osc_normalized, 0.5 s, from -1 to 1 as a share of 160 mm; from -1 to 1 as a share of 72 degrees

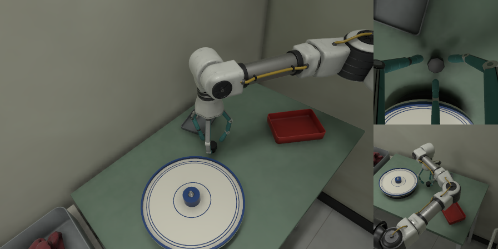R 683 -74 42, 0 0 -100, -100 -8 0, 58, tips 0 -35 199, 30 17 200, -31 17 199. Base. Camera 321 304 667, 55 -44 -71, -70 -70 -11

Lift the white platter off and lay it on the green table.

[-0.231, 0.451, 0.309, 0.000, 0.000, 0.000, 0.32, 0.000, 0.000, 0.000, 0.000, 0.000, 0.000, 0.000, 0.000, 0.000, 0.002, 0.000, 0.000]
